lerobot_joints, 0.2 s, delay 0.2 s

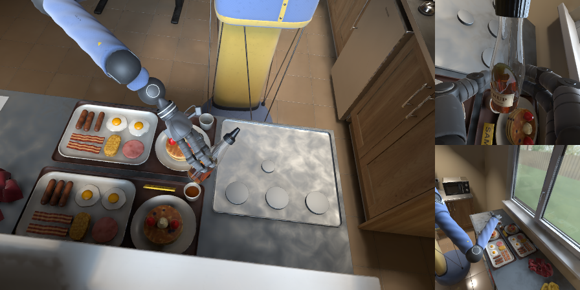R joints 37 65 -48 122 -42 -10 114, 717 -210 172, 47 63 -63, 82 -4 57, 52, tips 0 -39 176, 15 35 178, -15 36 178. Torso joints 749. Base. Camera 1116 -227 938, -51 6 -86, -1 100 7
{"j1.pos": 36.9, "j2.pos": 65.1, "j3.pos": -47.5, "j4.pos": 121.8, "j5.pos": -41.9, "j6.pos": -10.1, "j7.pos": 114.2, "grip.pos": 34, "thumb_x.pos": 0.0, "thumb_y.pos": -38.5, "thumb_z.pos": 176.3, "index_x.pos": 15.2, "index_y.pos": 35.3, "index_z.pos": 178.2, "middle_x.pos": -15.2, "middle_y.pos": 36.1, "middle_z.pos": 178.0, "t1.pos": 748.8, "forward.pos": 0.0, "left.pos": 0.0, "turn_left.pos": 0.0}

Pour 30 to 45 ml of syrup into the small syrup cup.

{"j1.pos": 32.6, "j2.pos": 75.0, "j3.pos": -47.0, "j4.pos": 126.0, "j5.pos": -40.6, "j6.pos": 2.0, "j7.pos": 100.4, "grip.pos": 24, "thumb_x.pos": 0.0, "thumb_y.pos": -17.2, "thumb_z.pos": 170.4, "index_x.pos": 15.2, "index_y.pos": 17.8, "index_z.pos": 173.6, "middle_x.pos": -15.2, "middle_y.pos": 20.2, "middle_z.pos": 174.2, "t1.pos": 748.9, "forward.pos": 0.0, "left.pos": -0.1, "turn_left.pos": 0.0}
